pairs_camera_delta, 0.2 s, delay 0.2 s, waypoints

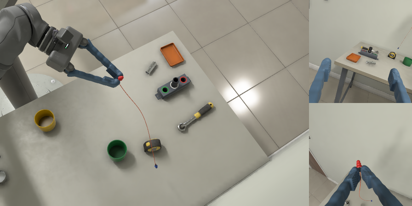R -96 -59 900, 82 48 30, -35 85 -40, 3. L -176 -533 1675, 69 71 -15, -69 57 -44, 124. Camera 1495, 10 -39 -92

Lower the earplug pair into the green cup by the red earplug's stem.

R: position x=+2 y=-7 z=-17 rotation rx=-0.1 ry=+0.1 rz=+0.0 grip=-3
